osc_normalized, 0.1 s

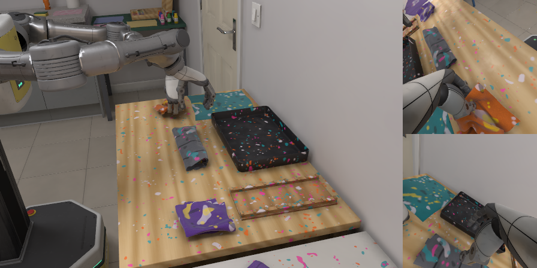R 702 -241 944, -4 7 -100, 100 1 -4, 59, tips 12 13 134, 25 89 136, 6 89 136, -11 89 131. L 646 -11 833, -2 50 -87, -2 87 50, 1, tips 18 -45 133, 25 -62 135, 7 -63 134, -11 -59 132. Base. Camera 528 -1284 1427, 16 86 -49, 98 -20 -4

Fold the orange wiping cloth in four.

[0.000, 0.000, 0.000, 0.000, 0.000, 0.000, -0.15, 0.000, 0.000, 0.000, 0.000, 0.000, 0.000, 0.000, 0.000, 0.000, 0.000, 0.000, 0.000, 0.000, 0.000, 0.000, 0.000, 0.000, 0.000, 1.00, 0.000, 0.014, 0.012, -0.001, -0.004, 0.006, 0.000, 0.000, 0.000, 0.000, 0.000, 0.000, 0.000, 0.000, 0.000]
